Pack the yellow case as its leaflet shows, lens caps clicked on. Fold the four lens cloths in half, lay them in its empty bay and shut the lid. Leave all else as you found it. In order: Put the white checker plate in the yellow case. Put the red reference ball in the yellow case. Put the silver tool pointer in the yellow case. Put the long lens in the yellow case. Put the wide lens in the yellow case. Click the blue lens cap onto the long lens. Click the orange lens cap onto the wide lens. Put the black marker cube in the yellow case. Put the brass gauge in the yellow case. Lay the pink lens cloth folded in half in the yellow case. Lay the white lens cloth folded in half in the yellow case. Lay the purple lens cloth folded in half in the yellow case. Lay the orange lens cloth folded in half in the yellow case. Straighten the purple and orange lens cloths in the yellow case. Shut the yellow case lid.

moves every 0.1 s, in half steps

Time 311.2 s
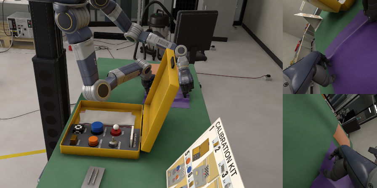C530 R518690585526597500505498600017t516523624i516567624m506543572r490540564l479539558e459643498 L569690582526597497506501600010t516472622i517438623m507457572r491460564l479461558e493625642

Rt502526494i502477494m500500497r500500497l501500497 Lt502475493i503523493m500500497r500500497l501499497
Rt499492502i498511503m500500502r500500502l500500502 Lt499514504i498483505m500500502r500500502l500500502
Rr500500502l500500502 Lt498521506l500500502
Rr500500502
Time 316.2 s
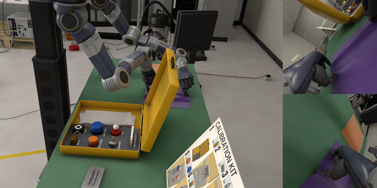C530 R518688584524590465505535594023t515521625i515575625m507543574r490540566l479539560e478635507 L569688581524589461506539592024t515480624i515427625m506456574r490460566l479461559e491629639

R498500496503500500500i500500501 L497500494496500502500
R498498496503500500500t500497500i500501501 L497500494494500500500t501508500i500497500
R498498496 L497502494
R500500494t500497500i500502500 L497502494t501507500i500498500
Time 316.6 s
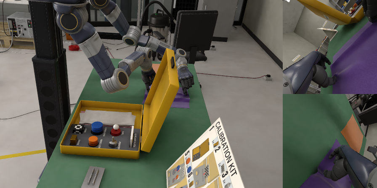C530 R518688584524591466505534594026t515518624i515576626m507543574r490540566l479539560e477635506 L569687580524588458506542591029t515484624i515424625m506456574r490460566l479461559e491629638

R498498496
R498498496t500497500i500503500 L497502494t501509500i500496500
R498498493504500498500t500496500i500504500 L497502492503500500500i500497500
R498498490508500500500i500503500 L498502490508500500500t501510500i500496500
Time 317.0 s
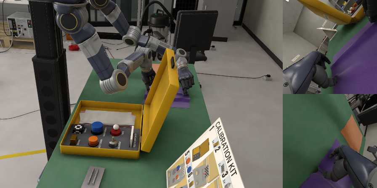C530 R518687583524591467505533594031t514515624i515579626m507543574r490540566l479539560e476636505 L569687580524588459506541591034t515487624i515421625m506456574r490460566l479461559e491629638

R498500490508500500500t500495500i500504500 L495502490508500500500t501510500i500497500
R498500493506500500500 L497502492506500500500
R498498496503500500500 L497502494
L497502497503500500500i500499500
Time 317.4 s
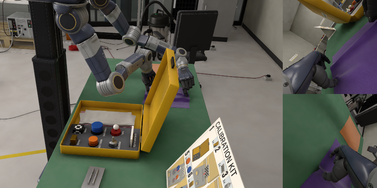C530 R518687581524593472505528596037t514511624i515583626m507543574r490540566l479539560e473637502 L569687578524590464506536593040t515492624i515418625m506456574r490460566l479461559e490629638

Lt500505500
Lt500504500
hold
Lt500504500
R499500499503500500500 L497502500500500500500t501503500
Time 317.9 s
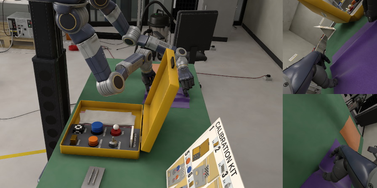C530 R518687581524593472505528596037t514511624i515583626m507543574r490540566l479539560e473637502 L569687578524590465506535593040t515491624i515417625m506456574r490460566l479461559e490629638

R497502497506500500500 L497504497503500500500
R497504497508500500500t501504500i501498500 L497504497508500500500t501500500i500502500
R500504497513500498500t501509500i501493500m500500498r500501499l500500498 L497506497513500498500t501491500i501509500m500500499r500499499l500500499
R499504499513500498500t500502500i500499500m500500501r500501500l501500500 L499506499514500500500t501482499i501518498m500500497r500500497l501500497e507492507
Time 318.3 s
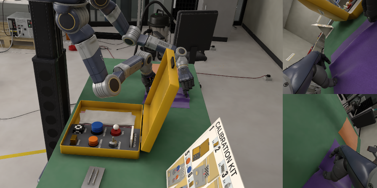C530 R518688581525595479505520598030t515516624i516579626m507543573r490540565l479539559e469639500 L569688579525593472506528596033t515487624i516423625m506456573r490460565l478461559e490629639

R497502500508500500500t500509499i500492499m500500499r500500499l500500499 L497506497514500500500t502471495i503528494m500500497r500500497
R497502500508500500500t501516497i501485497m500500497r500500497l500500498 L497504497516500498500t502479496i502519496m500500497r500500497l501499497
R499504499514500500500t501514498i501486498l501500497 L499502499517500500500t499511501i498486502m500500502r500500502l500500502
R499504499517500500500t500493501i500505501m500500502r500500502l500500502 L497502500517500500500t498516503i497481504m500500502r500500502
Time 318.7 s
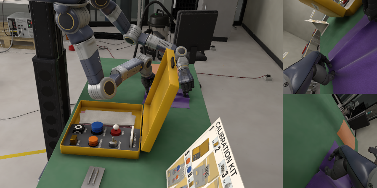C530 R518689582525596488505511599010t516529622i516566624m507543570r490540563l479539557e464641499 L569690579525595483506516599014t516473623i516433624m506456572r490460564l479461557e491628640

R499502499516500498500i499511502m500500502r500500502l500500502 L497502500517500500500m500500502r500500502l500500502
R497502497516500498500t499490501i499508501m500500502r500500502 L499502501516500498500t500504501i500498500m500500502r500500501l500500502
R499504499514500500500m500500502r500500501l500500501 L499502501514500500500r500500501l500500501
R499504499511500500500t500501500 L499502501511500500500i500501500
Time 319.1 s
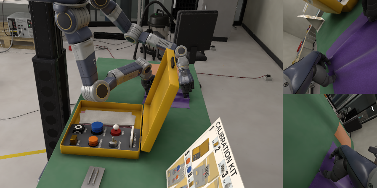C530 R518690582526597498505500600027t515517624i515576625m507543574r490540566l479539559e458643498 L569690580525597494506505600023t515479624i516426625m506456574r490460566l479461560e493626641

R497502500507500498500t500501500 L499502499507500498500
L499502499504500498500
L497502500
R500500500501500501500
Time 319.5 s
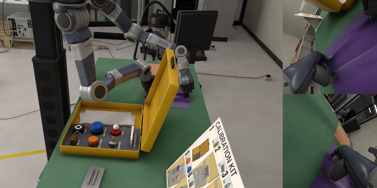C530 R518690582526596500505498600027t514518624i515576625m507543575r490540566l478539560e456644498 L569690579526596497506502600022t515479624i515427625m506456574r490460566l479461560e494626641

hold
hold
Rt501501500 L497500503t501505500i500498500
L499500504t501508500i500496500
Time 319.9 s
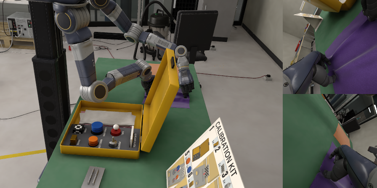C530 R518690582526597501505498600027t515517624i515576625m507543575r490540566l478539560e456644498 L569690580526596497506502600024t515480624i515425625m506456574r490460566l479461560e493626641

L499500504t501509500
L497500506t501509500i500496500
Rt501501501 L497500506t501508500
L497500506t501508500i500496500
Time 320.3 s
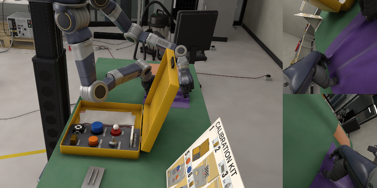C530 R518690582526597501505498600027t515517624i515576625m507543575r490540566l478539560e456644498 L569690581526596497506502600034t515487624i515421625m506456574r490460566l479461560e493626641

L500500506t501507500
Rt501502500 L500500506t501508500i500496500
L499500504t500506500
L497500506t500507500i500496500
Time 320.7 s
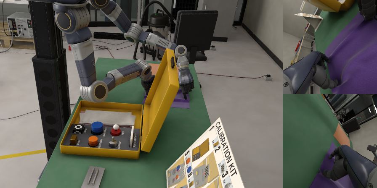C530 R518690582526597501505498600027t515518625i515576625m507543575r490540566l478539560e456644498 L569690582526596497506502600042t515493624i515417625m506456574r490460566l479461560e493626642

L497500506
Rt501501499 L499500504
Lt501502500
L499500501t501501500
Lt501500500
Lt500499500
Rt501502500 Lt500499501
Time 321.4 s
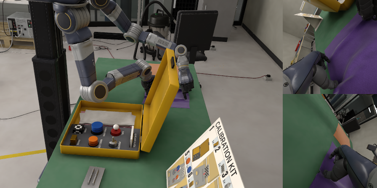C530 R518690582526597501505498600027t515518624i515576625m507543575r490540566l478539560e456644498 L569690583526596497506502600045t515496624i515415625m506456574r490460566l479461560e493626642

R497498500 L499494499t500499501
R497494500e505496494 L499488499t500498500
R499490499 L499484499t500498500i500504500
R499490499 L497484500t500490500i500512500m500500498r500500498l500500498
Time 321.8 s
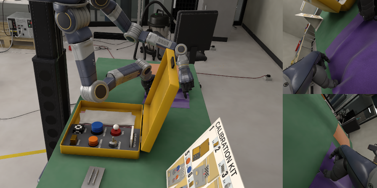C530 R518689582526597501505498600025t516519624i515576625m507543575r490540566l478539560e457643497 L569689583526596497506502600043t515493625i515415625m506456574r490460566l479461560e493625643

R499494499501500499500t500504500i501495500m500500499r500500499l500500499 L497488500t501479498i502523497m500500497r500500497
Rt499499500i500500501r499500500l501500500 Lt500498499i500497500m500500501r500500501l500500501
R497498500t499504500i500496500 L497498497t500506500m500500502r500500502
Rt499498500i499501500r500500501
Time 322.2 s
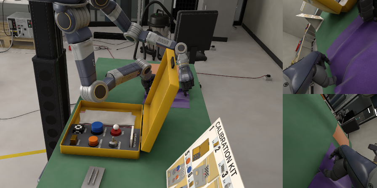C530 R518688582526597501505497600023t515521624i515574626m507543574r490540566l479539559e456643497 L569687583526596497506502600032t515486624i515421625m506456574r490460566l478461559e493625643

Rt500500501i500499499m500500501 Lt500501500i500499500
Rt500499500 Li500502500
R499500501t500503500i500496500m500501500 Lt500497500i500501500
Rt501507499i501492499m500500498r500500498l500500498 Lt500490499i500508499m500500499r500500499l501500499
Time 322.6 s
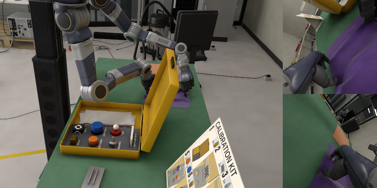C530 R518688583526597501505497600020t515522624i515571625m507544574r490540566l479539560e456643497 L569687583526596497506502600034t515486624i515419625m506456574r490460566l478461560e492625643

Rt500503500i500499500m499500500r500500499l499500500 Lt500497500i500503500m500501500r500499500l501500500
R499498499t500498500i500503500r500500501l500500501 Lt500492499i500508499m500500499r500500499l500500499
Rt499498501i499503501m500500501r500500501l500500501 Lt501485498i502515498m500500497r500500497l500500497
Rt500499500 L497498497t500498500i500503500m500500501r500500501l500501500
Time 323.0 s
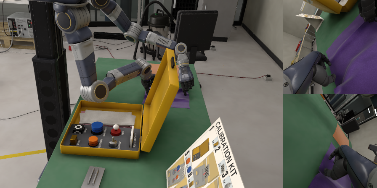C530 R518688583526597501505497600020t515523625i515571625m506543574r490540566l478539560e457643497 L569687583526596497506502600013t516473623i516433624m506456572r490460564l479461558e492625643

R497500500 Lt499505501i499496501m500500502l500500501
Lm500500502r500500502
hold
hold
Rt500501500i500498500 Lt500496500i500502500
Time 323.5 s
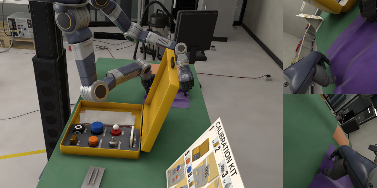C530 R518688583526597501505497600019t515523624i515571626m506543574r490540566l478539560e457643497 L569687583526596497506502600024t515481624i515426625m506456574r490460566l478461559e492625643

Lt501490499i501508499m500500498r500500498l501500499
R499498501 Lt500496500i500502500m500500499r499500500l501500500
Lt501492499i501508499m500500498r500500499l500500499
Rt500502500i500496499 Lt499500500i499500500m500500501r500500501l500500501
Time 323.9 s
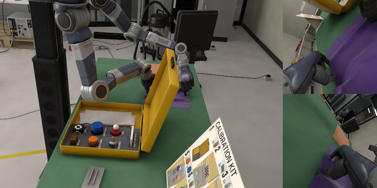C530 R518688583526597501505497600017t515524624i515569626m506543574r490540566l478539560e457643497 L569687583526596497506502600012t516472624i516433625m506457573r490460565l479461559e492625643

Rt500507499i501492498m500500498r500500498l501500498 Lt500493499i500507499m500500499r500500499l500500499
Rt500501500i500498500m500501500r499500500l501500500 Lt500501500i500499500m500500502r500500501l500500501
Rt500505499i500495499m500500499r500500499l500500499 Lt501494499i501506499m500500499r500500499l500500499
R497502500t500498501i500503501m500500501r500500501l500500501 L496502499t500504501i499498501m500500501r500500501l500500501
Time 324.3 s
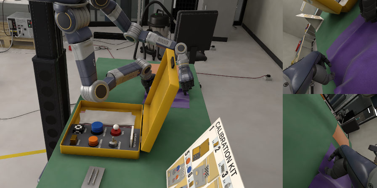C530 R518688583526597501505497600010t515529624i515563625m507543573r490540565l479539559e457643497 L569687583526596497506502600008t516469623i516436624m506457573r490460565l478461559e492625643

R497504500i500503501 L496508499i499498501m500500501
R499506499 L499512499
R499506499t500499500 L499510499
R499506499 L497508500501500501500
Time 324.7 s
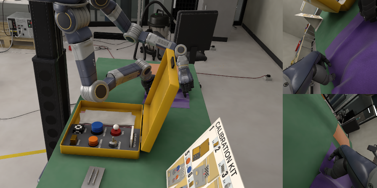C530 R518690583526597501505497600014t515526625i516567626m507543574r490540566l479539560e457643497 L569690583526597497506502600014t515473624i515433625m506457574r490460566l478461560e492626642

L499504499e507494498
R497502500 L499502499e506494503
hold
R499502499
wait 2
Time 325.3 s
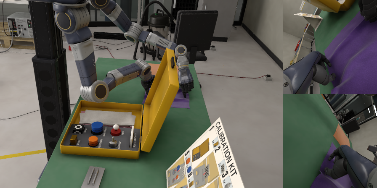C530 R518690583526596501505497600014t514526624i516567626m507543574r490540566l479539560e457644497 L569690582526597497506501600014t515474624i515433625m506457574r490460566l478461560e493625643

Rt501502500i500498500 Lt500496500i500503500
Lt501491498i501507498m500500498r500500498l501500498
Rt501503500 Lt501486497i502512497m500500497r500500497
Lt501489497m500500497r500500497l501500497
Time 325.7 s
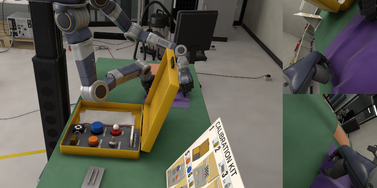C530 R518690583526597501505497600013t514527625i516566626m507543574r490540566l479539560e457644497 L569691583525597497506501600000t515464623i517442623m506457572r490460564l479461558e493625642

Lt500506502i499495502m500500502r500500502l500500501
Rt501503500 Lt499511503m500500502r500500502
Rt501504500i500498500 Lt499509502i498494502m500500502
Lt500506501i499497501m500500501r500500501l500500501
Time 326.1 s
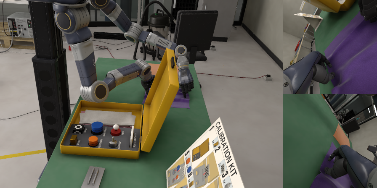C530 R518690583526596501505497600012t515527625i516565626m507543574r490540566l479539560e457644497 L569690582525597497506501600008t515469624i515436625m507457573r490460565l479461559e493625642

Rt501504499i500496499 Lt501498500i500502500
Rt501509498i500492498m500500499r500500499l500500499 Lt501492499i501506498m500500499r500500499l500500499
Rt501505499i500499500m500500501r500500501l501500500 Lt501488497i501510497m500500497r500500497l501500497
Rm500500501r500500501 Lt501490498i501507498
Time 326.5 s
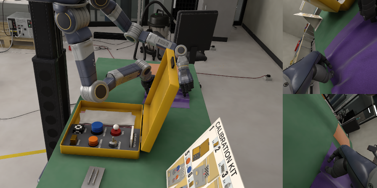C530 R518690583526597501505498600005t514531624i516559625m507543574r490540566l479539559e457644497 L569690583525597497506501600000t515464623i516442624m507457573r490460565l479461558e493625642

Lt500505501i499496502m500500502r500500501l500500502
Rt501502500 Lt500510502m500500502l500500502
Ri500498500r500500499 Lt500504501i499497501l500500502
Rt501507498i501492498m500500498r500500498l500500499 Lt501495499i501503499m500499499r500499499l500500499
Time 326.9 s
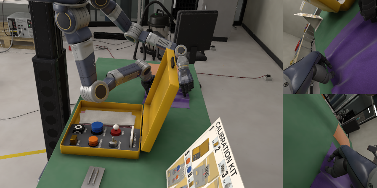C530 R518690583526596501505497600006t515531624i516561626m507543575r490540566l479539560e457644497 L569690582526597497506501600003t515466624i516441625m507457573r490460565l479461559e493625642

Rt502512497i502487496m500500497r500500497l500500497 Lt501492498i501505498m500500497r500500497l501500497
Rt500501500i499502500m499500500r500500501l499500500 Lt501494499i501504499m500500497
Rt500496502r500500501l500500501 Li500501500m500500497r500500497l501499497
Rm500500502 Lt500500501i499499500m500500497r500500497
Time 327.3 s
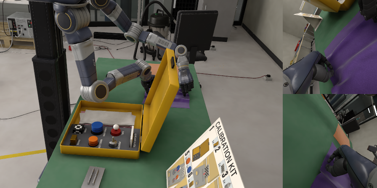C530 R518690583526597501505497600000t515537624i516559625m506544574r490540566l479539559e457644497 L569691583525597497506501600000t515461623i517445624m507456570r490460562l479460556e493625643

Rt500494502 Li499498501m500500497r500499498l500499498
Rt500494501 Lt500501501
Rt500494501 Lt500508501i499495501m500500503r500500503l500501502
Rt500501500i500499500 Lt500505501i500497501m499500507r500500506l500501505
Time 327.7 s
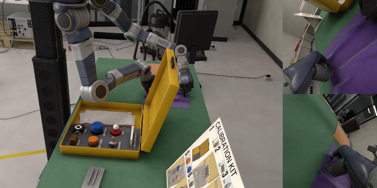C530 R518690583526597501505497600003t515534624i516560625m506544575r490540566l479539559e457644497 L569690582525597497506501600000t515463623i516442625m507457570r491460562l479460556e493625643

Rt501508498i501494498m500500498r500500499l500500499 Lt500505501
Rt502515496i502487496m500500497r500500497l500500498 Lt500502501i499498501
Rt502515495i502487495m500500497l501500497 Lt501494499i501504499m500500499r500500499
Rt501508497i501494498m500500497r500500497 Lt501489497i501509497m500500497r500500497l500500497
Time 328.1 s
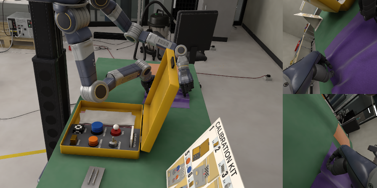C530 R518690583526597501505497600000t516543622i517553623m506544572r490540563l479539557e457644497 L569690582525597497506501600000t515462624i516444625m506457573r491459565l479461559e493625643

Rt499492502i499505502m500500502r500500502l500500502 Ll501500497
Rt500496501i500504501 Lt502487495i502511495m500500497r499500497
Rt501507498i501494498m500500501r500501501l500501501 Lt502487495i502511495m500500497r499500497l501499498
Rt502513495i502488495m500500497r500500497l501500497 Lm500500497l500500498
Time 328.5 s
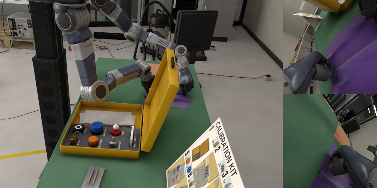C530 R518690583526597501505497600000t516542622i517554623m506544573r490540564l479539558e457644497 L569691583525597497506501600000t515458622i517448623m506456570r490459561l479460555e493625642

Rt501509497i501492497r500500497l501501497 Lm500500497r500500497l500500498
Rt501514495i502487495m500500497r500500497 Lt503479490i504519491m500500497l500500498
Rt499496502i499504502m500500504r500500504l500500504 Lt500502502i499496503m500500506r500500506l500501505
Rt500499502i500502502l500499504 Lt500501502i499498502
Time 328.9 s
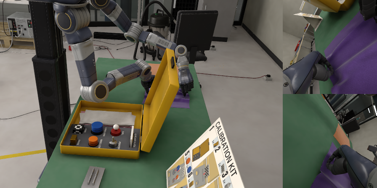C530 R518690583526597501505497600000t515542623i516555624m507543572r491540564l479539558e457644497 L569690582525597497506501600000t515459624i517447625m506457571r490460563l479461557e493625642

Ri500500502 Lt500499502i499500502
Rt500502501i500498501 Lt500496500i500503500
Rt500504500i500496500 Lt501494500i501504500
Rt500505500i500494499 Li501506498
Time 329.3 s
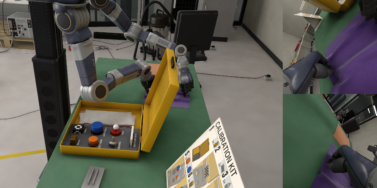C530 R518690583526597501505497600000t514542625i516554626m506544575r490540566l479539560e457644497 L569690582525597497506501600000t514458626i517447626m506456574r490460566l478461560e493625643

Rt500505499i501493498 Lt501493499i501505499
Rt501510496i502489496m500500499r500500499 Lt502480492i503519492m500500498r500500498l500499499
Rt503522490i505476490m500500497r500500497l500500498 Lt504466485i506530484m500500497r500500497l501500497
Rt505534482i507466481 Lt505459479i507536478m500500497r500500497l501499497
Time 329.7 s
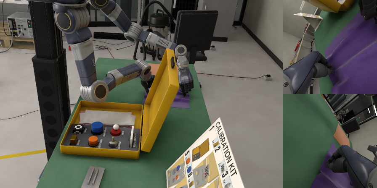C530 R518690583526597501505497600000t514543625i517552626m507544573r491540564l479539559e457644497 L569690582525597497506501600000t512457625i517450625m506456572r490460564l479461558e493625643

Rt506535481i508465480m500500497r500500497l501500497 Lm500500497r500500497
Ri507466480m500500497r500500497 Lm500500497r500500497l501499498
Rm500500497l501501497 L497498497m500500497r500500497l500500498
Rt508534482m500500497r500500497 L497496497t511470484i505522484m500500497r500500497l500500498
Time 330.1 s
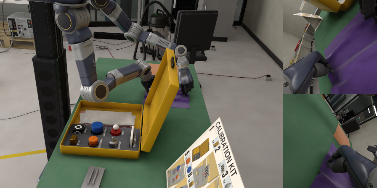C530 R518690583526597501505497600000t511545624i517550625m507544569r491540561l479539555e457644497 L569691582525597497506501600000t508447622i519462620m506454569r490460560l479460555e493625642

Rm500500497r500500497l500500498 Lm500500497r500499497l500500498
Rm500500497l500500498 Li505522485m500500497r500499497l500499498
Rm500500497r499501498l500500498 Lm500500497l500499498
Rm500500497r499501498l500501498 Lr500499498l500499498
Rt509532482 Li505523484
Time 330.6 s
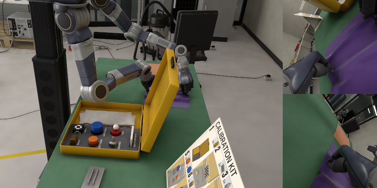C530 R518690583526597501505497600000t510546623i517550625m507544564r490540557l479540552e457644497 L569691582525597497506501600000t507446621i519461621m506451568r490458556l478459551e493625642

Rm500501498r500501499l500501499 Lr500499499l500499499
R499496499t509530484i506469482m500501499 L497494500t511475487i504520486m501501499
R499488499t507516493i503481491m500500502r500500503l500500502 L497488500t510489495i502507495m501502500r500500503l501501503
R497482500t506498499i500500498m500499508r500501505l501499506 L497480500t508506501i498492503m500504503r500502508l501503505
R497478500t505489501i498510500m500499507r500499507l500499504 L497476500t507518503i497479505m500505506r500500506l501502507
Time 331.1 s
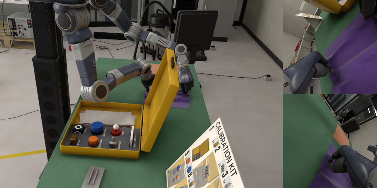C530 R518688583526597501505497600000t512543624i517551625m507544566r490541560l479540554e457644497 L569688582525597497506501600000t508448621i519460621m506453569r490459560l479460554e493625643

R499476499t503492500i498507500m500500506 L497476500t507515503i497483505m500503505r500501503
R499478499t501490501i498509501m500500502r500500502l500500502 L499480499t506520504i497477505r500500502l500500503
R499486499t500493500i499507500m500500502r500500502 L497484497t506514504i498484504l500500502
R499492499t500493500i499507500m500500502 L497490494t506514502i499485502r500500502
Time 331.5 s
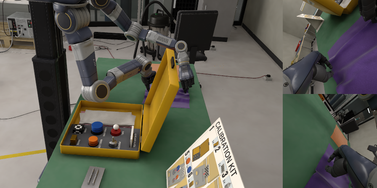C530 R518684583526596501505497600004t515533624i515560625m507544572r490540564l478540557e458643497 L569684582526597497506501600000t512463624i516444625m506456574r490459564l479461559e493624645

Rt501494500i500506500l500500501 L494496492t502506500r500500502
R499500499t501495500i500505500 L493498490t501507500i500493500
R500500497t500494500i500506500 L493500490i499495500
Rl501499501 L494500492t501506500i499495500
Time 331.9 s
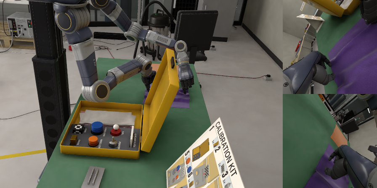C530 R518684583526597501505497600014t515526624i515567625m507544574r490540566l478540559e458643497 L568684581525597497506501600013t515473624i516433625m506456574r490459566l479461560e493625644

R500500497t500494500i500505500 L494500492t500506500i499494500
R500500497 L494498492t500505500
Rt500494500i500505500 L493498490t500505500i500495500
R500498497t500496500 L493498490t500504500i500496500
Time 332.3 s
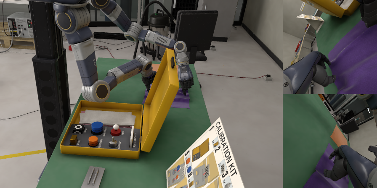C530 R519684583526597501505497600024t515520624i515573625m507544574r490540566l479539559e458643497 L567684579525597497506501600023t515479625i515427625m506456574r490459566l479461560e493625644

Rt500495500i500506500 L494498492t500506500i500494500
R500498497i500504500 L494498492
Rt500495500i500505500 L494500492t500506500i500495500
R499500499 L496500496
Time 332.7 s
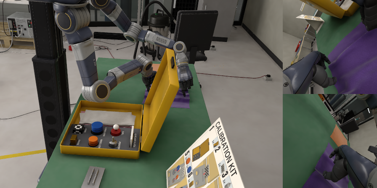C530 R519684582526597501505497600033t515514624i515580625m507544574r490540566l479539559e458643497 L566684577525597497506501600033t515486625i515420625m506456574r490459566l479461560e493625644

hold
hold
Rt500496500i500503500 L497498500t501503500i500497500
hold
Lt500502500
